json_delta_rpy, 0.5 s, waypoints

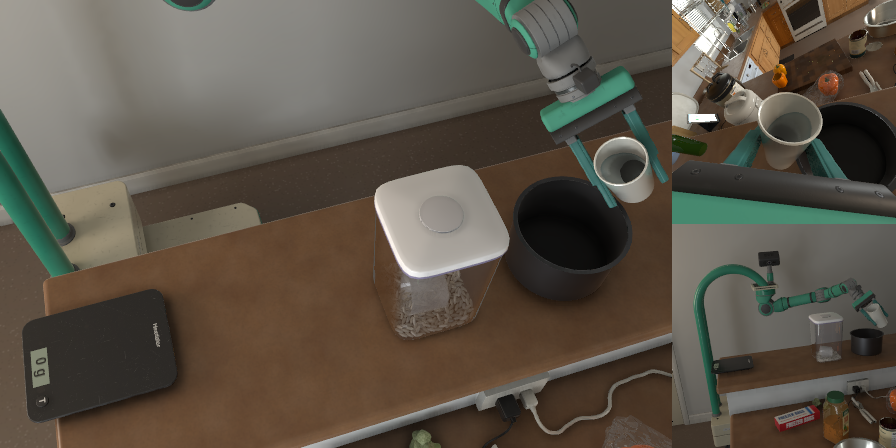R 597 -721 178, 36 -69 -62, -83 7 -56, 67. Camera -5 -1183 1011, 16 53 -83, 96 -29 0

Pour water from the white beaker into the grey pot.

{"arm": {"position": {"x": -9.6, "y": -7.6, "z": -3.8}, "rotation": {"roll": 8.7, "pitch": -12.6, "yaw": -13.2}, "grip": 0.44}}
